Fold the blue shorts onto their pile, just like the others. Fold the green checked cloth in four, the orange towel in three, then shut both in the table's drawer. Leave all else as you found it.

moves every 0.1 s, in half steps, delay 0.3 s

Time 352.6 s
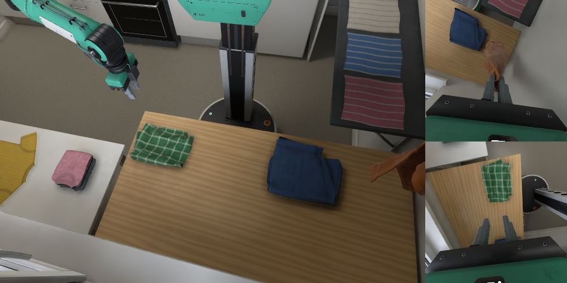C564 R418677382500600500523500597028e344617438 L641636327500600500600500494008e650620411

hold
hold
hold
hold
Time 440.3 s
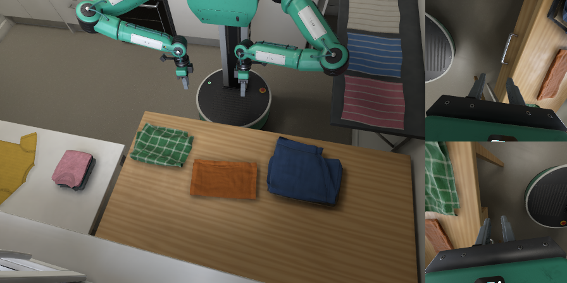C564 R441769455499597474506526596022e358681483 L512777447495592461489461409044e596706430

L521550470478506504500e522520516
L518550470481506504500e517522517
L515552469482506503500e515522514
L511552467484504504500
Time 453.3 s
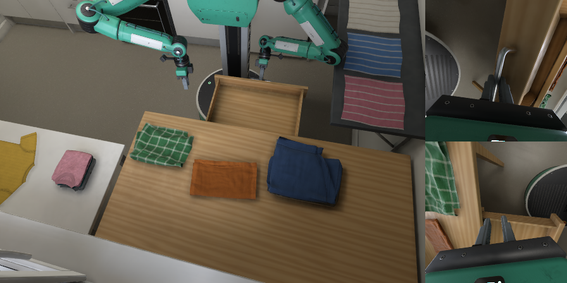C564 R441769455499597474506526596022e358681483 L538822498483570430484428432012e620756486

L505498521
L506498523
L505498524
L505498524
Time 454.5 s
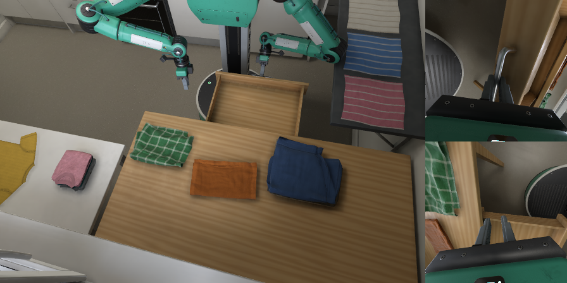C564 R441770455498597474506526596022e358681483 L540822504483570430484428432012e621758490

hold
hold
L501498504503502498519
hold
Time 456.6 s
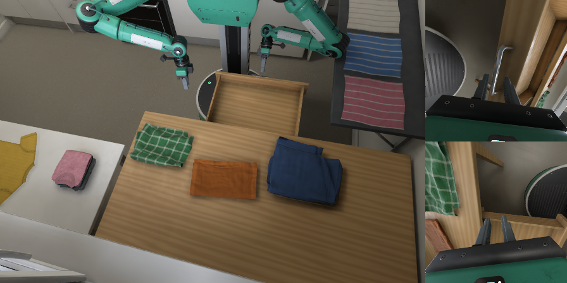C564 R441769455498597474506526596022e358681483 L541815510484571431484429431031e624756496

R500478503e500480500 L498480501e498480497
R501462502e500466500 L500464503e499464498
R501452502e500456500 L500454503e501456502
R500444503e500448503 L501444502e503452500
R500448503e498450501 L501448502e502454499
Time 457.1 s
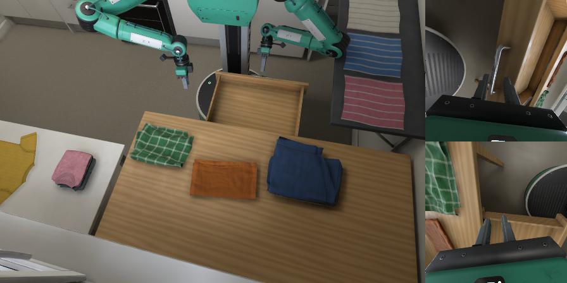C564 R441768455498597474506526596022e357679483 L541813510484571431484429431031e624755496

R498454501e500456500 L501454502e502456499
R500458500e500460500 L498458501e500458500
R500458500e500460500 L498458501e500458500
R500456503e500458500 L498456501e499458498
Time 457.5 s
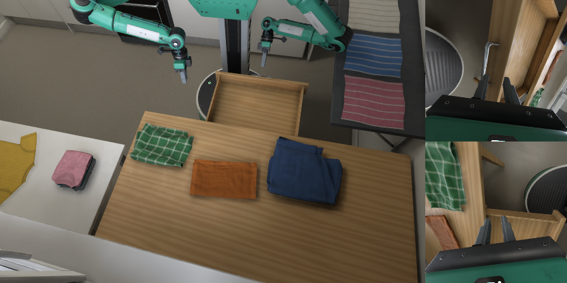C564 R441757456499597474506526596022e357669483 L542802510484571431484429431031e625745496

R500458503e500458500 L501458502e499458498
R500458503e500458500 L501458502e499458498
R500458503e500460500 L501458502e500458500
R501458502e500460500 L500458503e500458500
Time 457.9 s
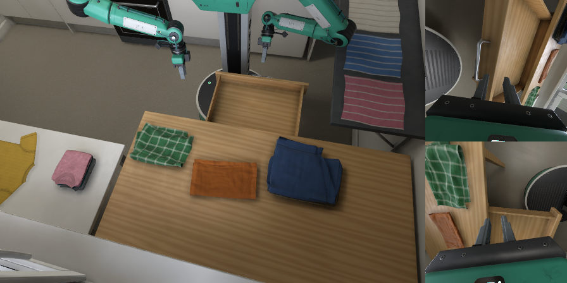C564 R441748455498597474506526596022e357660483 L541793510484571431484429431031e625736496

R501466502e500464497 L500466503e497460500
R500480503e502476496 L498480501e496470498
R500492503 L500494500
hold
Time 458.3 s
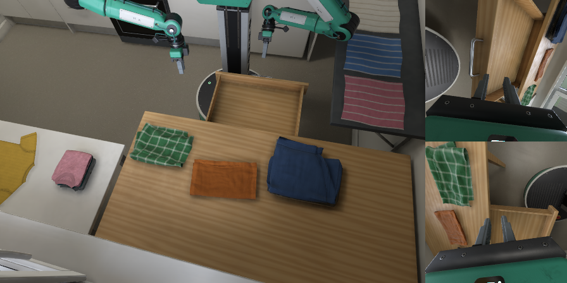C564 R441739455498597474506526596022e357651483 L542785510484571431484429431031e625728496

hold
hold
hold
B503503500
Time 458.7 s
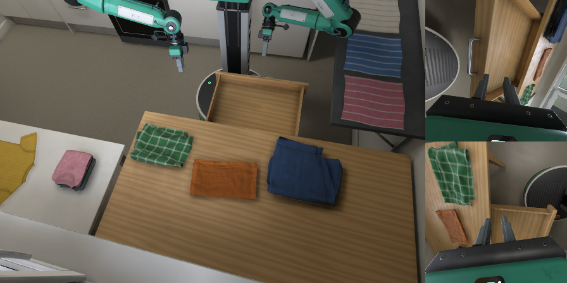C564 R441737455498597474506526596022e358648483 L541783510484571431484429431031e624724496

B511511500
B522523500
B531533500
B537539500
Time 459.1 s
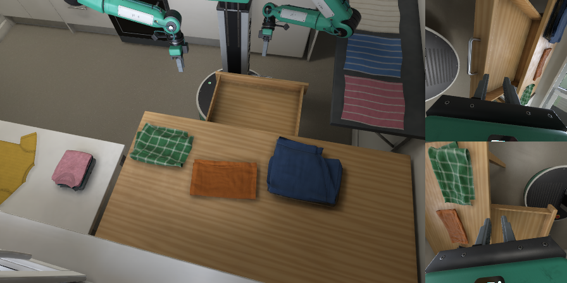C564 R441737455499597474506526596022e358648482 L542782510484570431484429431031e625724496

R506500495 B538540500
L500498503 B534536500
B525528500
B514516500
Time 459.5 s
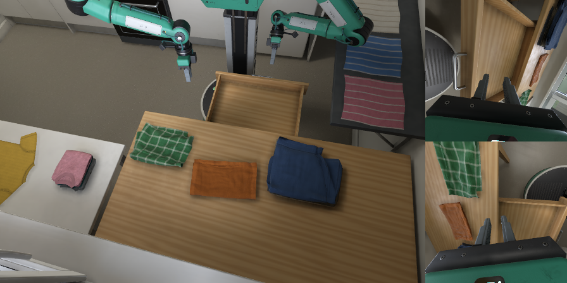C564 R453737438498597474506526596022e367648468 L553783493484571431484429431031e634724482

hold
hold
L496498505499500498500
hold
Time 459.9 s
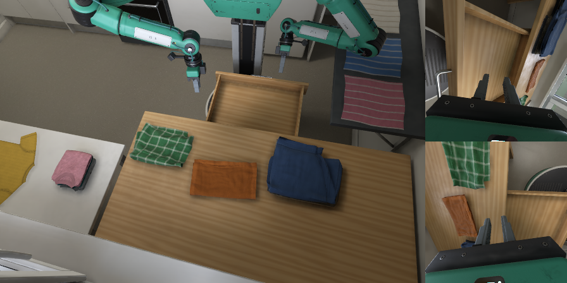C564 R461737426498597475506525596022e376648455 L561783481483571431484429431031e643724468

hold
hold
hold
hold
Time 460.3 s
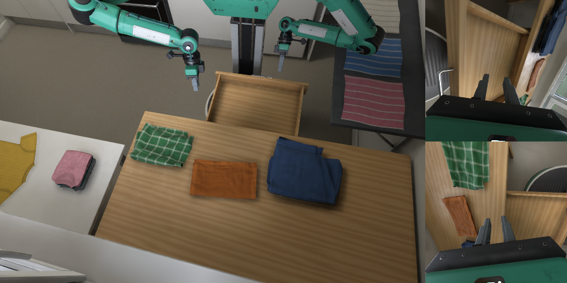C564 R459737428499597474506526596022e376648455 L560782483484571431484429431031e643724469

hold
hold
R499500496500500500528 L495500486500500500519
R500502490 L489502471
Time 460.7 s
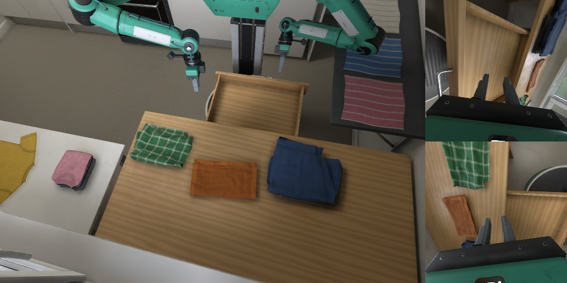C564 R460737427498597474506526596022e376648455 L560782482484571431484429431031e643724468

R500506483 L483504456
R498508477 L479506446503498500500
R497510472 L475504434504498499500e492492461
R496512471 L474504430504498499500e488492457
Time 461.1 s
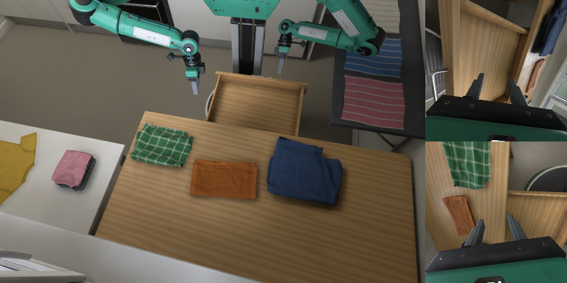C564 R460737426498597474506526596050e376648455 L558783478484571431484429431050e643724467

R498514470 L472502427504498499500e487492458
R498514470 L471502429506498498500e489492461
R499514471 L471500429506498498500e488490462
R499514471 L471500429506498498500e486490461
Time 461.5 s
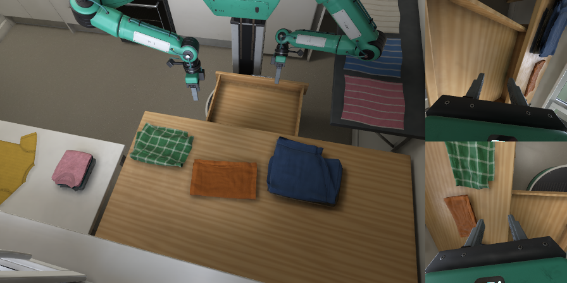C564 R459740420498597474506526596050e377649453 L553784464485573433485431429050e641722460

R498514470 L473498428506498498500e485490459
R498516470 L473498428506498498500e485490459
R498516470 L471496429507498500500e484488460
R498518470 L471494429509498499500
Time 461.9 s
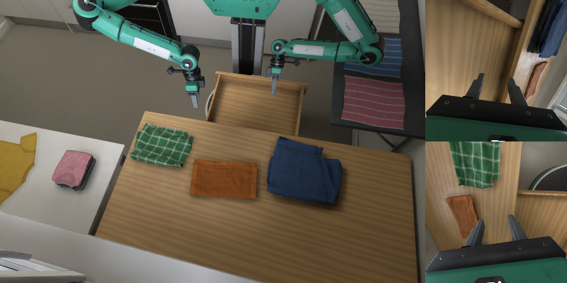C564 R459743413498597475506526596050e379651451 L548785449487576436485435426050e638721452

R498520470 L473490431510498497500
R498520470 L473488431512498496500
R498520470500500500500 L473488431513498498500
R498522470 L473488431513496498500e477482455
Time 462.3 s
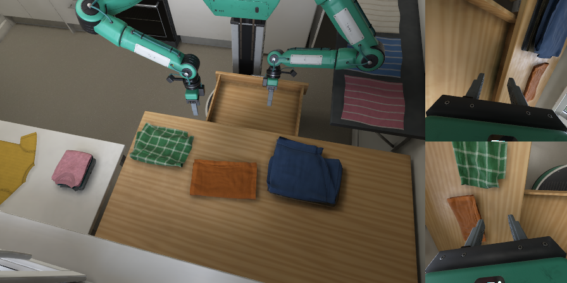C564 R459748406498597475506525597050e381653449 L542784433489580440485439422050e635718444

R498524470 L473488431513496498500e475482454
R498524470 L473488431513496498500e471482457
R498524467503500500500 L473492431513498498500
R497526465 L473494431513498498500
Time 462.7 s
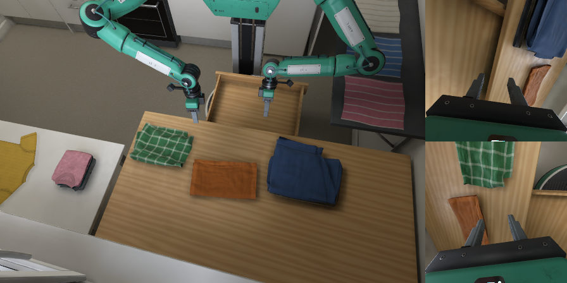C564 R458752399498597475506525597050e383656447 L536782419491585448486447416050e631715435

R497528465 L473496431513496498500
R497530465500502500500 L474496430512496499500
R498530462e524520482 L473496431512498499500
R496532464502500499500e526520481 L474498430513496498500
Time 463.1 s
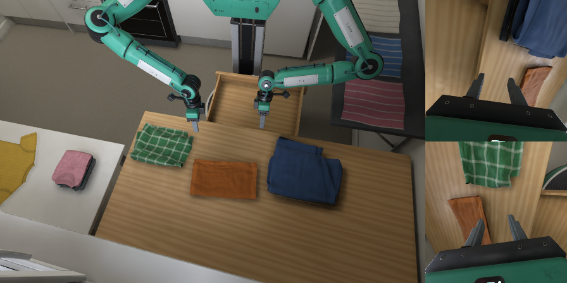C564 R458758391498597477506523597050e387659444 L531781403494590457487456411050e625712427

R498534462502500499500 L473498431513496498500
R496540461 L474498430513496498500
R497540458500502500500 L476494429512498499500e457484467
R494544457503500500500 L477498430512498499500
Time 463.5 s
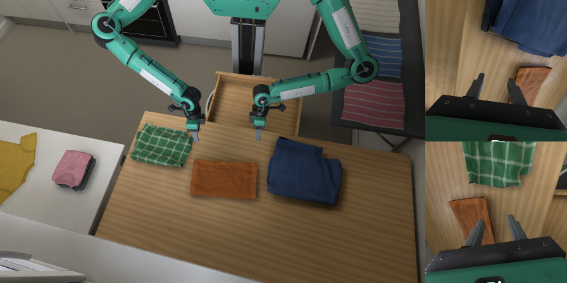C564 R457765383499598478507522597050e391663441 L525781388496594465489465407050e618710420

R496550456 L478506432512498499500
R495552455 L478516435510496500500
R497552458500500500500 L481526442507496500500
R497546465 L485530454506498498500
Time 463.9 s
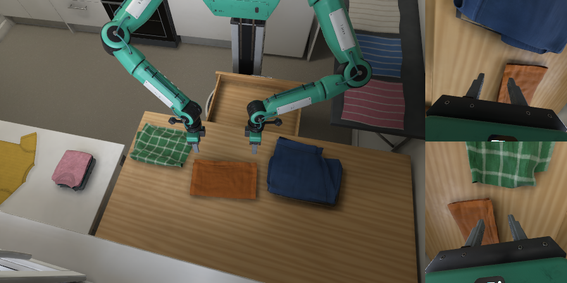C564 R456775374499598480507520598050e397670437 L520781373498597474490474404050e609708414

R497534475 L489524468504500499500
R498522484500500500500 L495514479
R500510493 L497506490
hold
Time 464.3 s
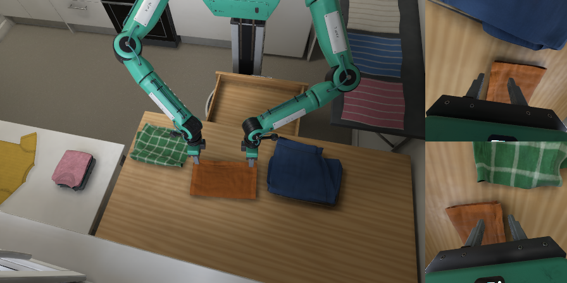C564 R456786365499598481507519598050e405679435 L516787361499598481492481402050e599708410

hold
hold
hold
R500510500e514506495 L501510502
R500522500 L502522499
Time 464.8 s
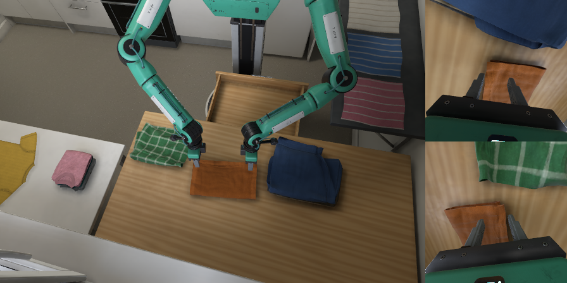C564 R456788364499598481507519598050e407682434 L516789359498598481492481402050e597709410

R502528499 L502530499
R502528499500502500500 L500528497500498500500
R502528499 L502528499
R500526500 L502526499
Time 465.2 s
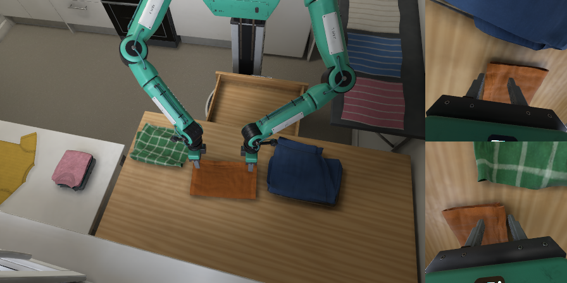C564 R456791363499598481507519598050e409683434 L516792359498598481492481402050e596710410

R500514500 L502516499
R501504502
hold
hold
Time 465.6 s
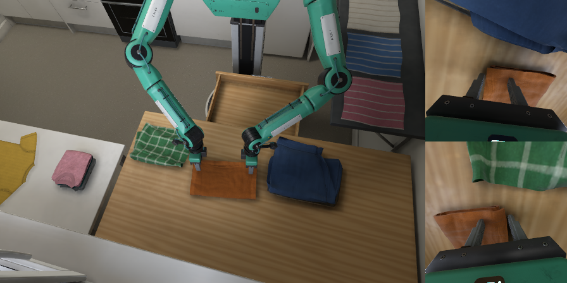C564 R456797362499598481508519598050e412688434 L516798358499598481493481402050e594712412

hold
hold
hold
L498496501
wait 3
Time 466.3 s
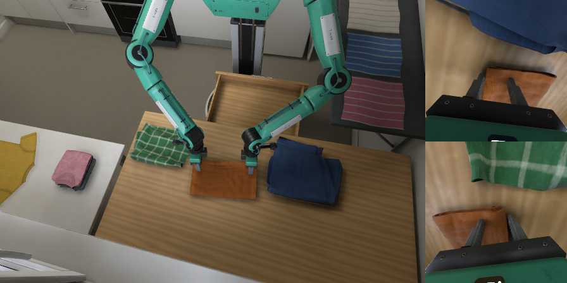C564 R456798362499598481508519598050e412688434 L516798358499598481493481402050e593713412

L500500503
R498502501 L500502503
R500504500 L501504502
R501506502 L500504500
R501504502 L500506500
R500504500 L498506501
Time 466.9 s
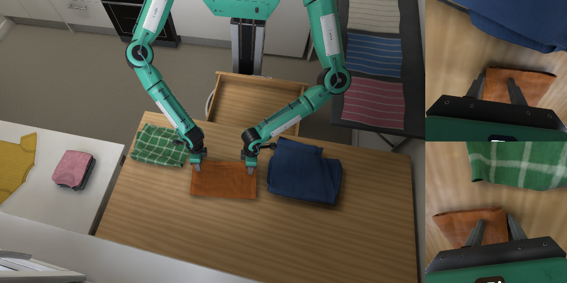C564 R456798362499598481508519598050e412689434 L516799358499598481493481402050e593713412

R500504500 L500506500
L500506500502500499500
hold
R500506500
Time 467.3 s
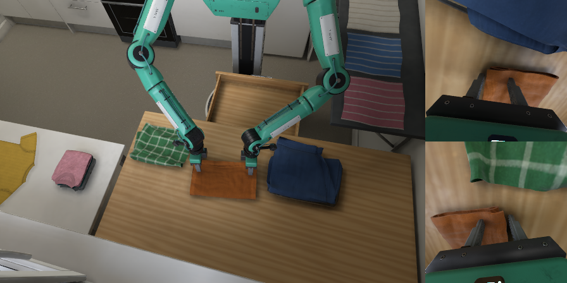C564 R456799362499598481508519598051e413690434 L516800357499598481493481402050e592713412

hold
hold
R500506500498500501460 L500504500498500501460
R500504500498500501460 L500504500498500501460
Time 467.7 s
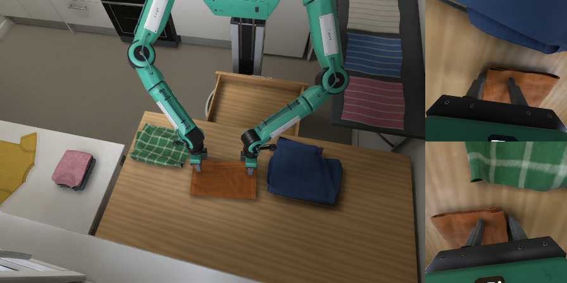C564 R456799362498598482508518598050e414690434 L516800357499598482493482402050e591713412

R500504503500500500490 L500504500498500501460
R497506507500500500492 L502504503499500498490
R498504504500500500490 L503506508500500497494
R498506504500500500493 L502506503502500499490
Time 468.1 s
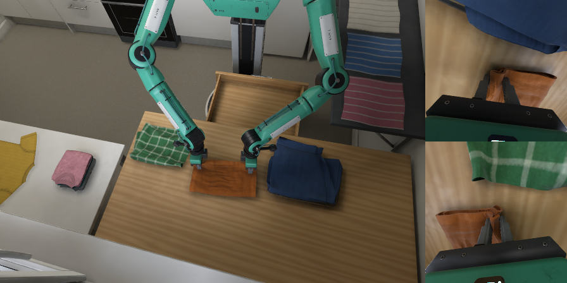C564 R456799361498598481508519598013e414690434 L516800357498598481493481402018e592713412

R498506504502500499494 L502506503502500499492
R498506504503500500495 L502506503502500499494
L502506503502500499494
L502506503503500500494
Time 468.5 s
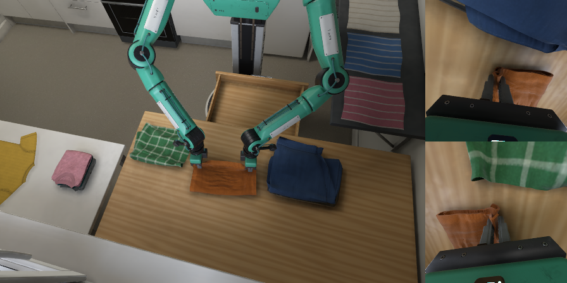C564 R456799362498598480508520598008e414690434 L516800357498598481493481402011e592713412

L502508503503500500495
L502508503
L502506503
hold
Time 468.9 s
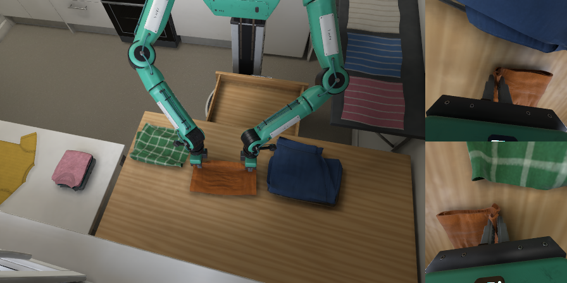C564 R456799362498598481508519598007e414690434 L516800357498598481493481402008e592713412

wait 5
L504506505
hold
hold
hold
hold
R497500507 L502500503
R497494507 L502494503
R496484505503498500500 L502484503504500499500
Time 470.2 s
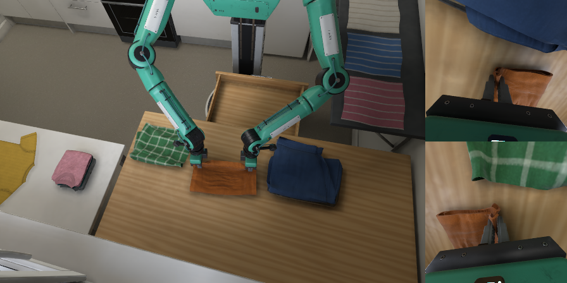C564 R456799362498598481508519598007e414690434 L516800357498598481492481402008e592713412

R497474502506498501500 L502474503506500498500
R497466502506500501500 L502466503506500498500
R498464504506500501500 L501464502504498499500
R500462503504500499500 L501462502504498499500
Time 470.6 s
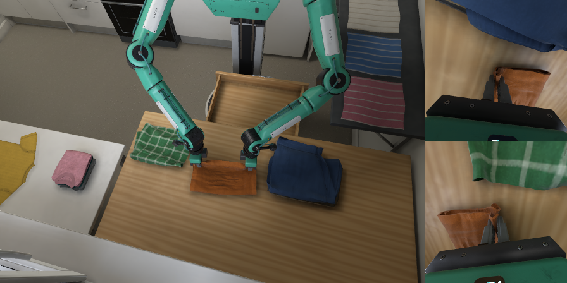C564 R456797362499598482508518598007e413689434 L516797357499598483492483402008e592713411

R498462501504500499500 L500462503506500498500
R497466502504498499500 L501466502506500498500
R497472502506498501500 L500472500504500499500
R498478501 L501478502504500499500
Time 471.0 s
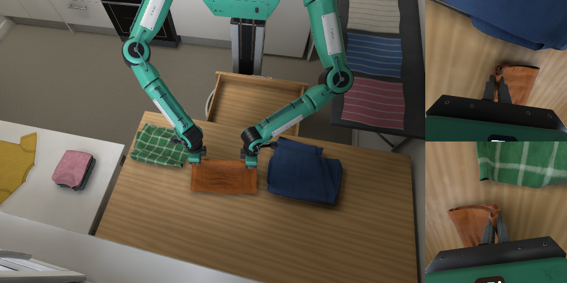C564 R456789362499599486508514599007e411685434 L516790357499599486493486401008e594710410

R501484502503500500500 L501484502
R500490503 L501490502
hold
hold
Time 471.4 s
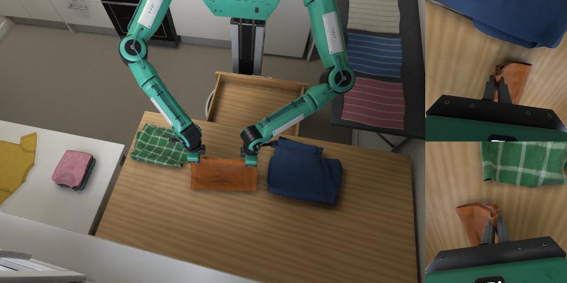C564 R456784362499599489507511599007e409682433 L516785357500599489492489401007e594708408

hold
R500488503503500500500e506492495 L501488502503500500500
R501474504504500499500 L501474504504500499500
R501458504507500500500 L501458504507500500500
R501450504508500501500 L503448508509498499500
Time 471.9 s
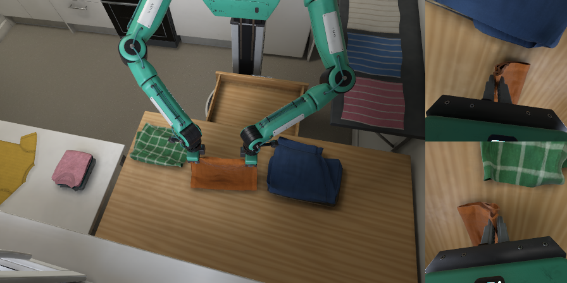C564 R456783362499599490507510599007e409681433 L516784357500599490492490401007e594707408

R501444504510498500500 L503442510512498499500
R501440509510498500500 L501438514512498499500
R503442515507496500500e495468496 L504440522509496499500e506476488
R506446518504494499500 L505446534506494498500e515480494
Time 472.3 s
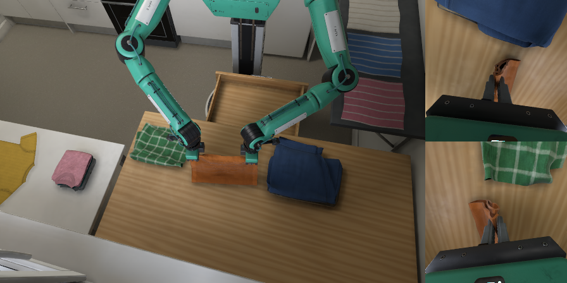C564 R456775362499600495507505600007e408677432 L516776358500600495493495400007e595705407

R509458526503492500500 L508458546503492500500e523490501
R512468531503488500500 L511470556503488500500
R512476533501486502500 L513478562502486499500
R512480531500484500500 L511480563502484499500
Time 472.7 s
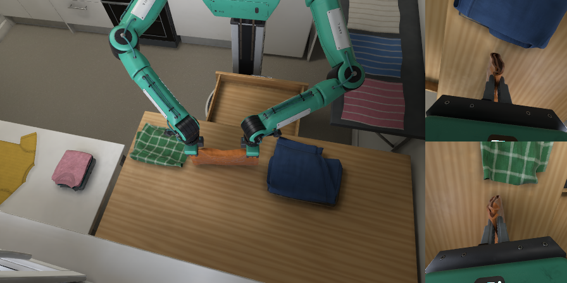C564 R457764365500600499504501600007e406670432 L517764362500600499496499400007e598700405

R511486532500484500500 L508484563502484499500
R512488533502484499500 L510490565503484500500
R513492532500482500500 L510494565500482500500
R514496529500482500500 L510496565500480500500
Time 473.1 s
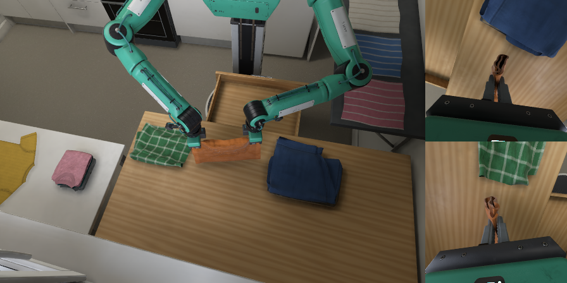C564 R459759371500600500494500600007e402666434 L519759375500600500506500400007e605700407

R514498529500480500500 L508498566500480500500
R514498529500480500500 L505500565500480500500
R514498529500480500500e498496501 L501500566502480499500
R514498529500478500500e500496500 L501498566502480499500
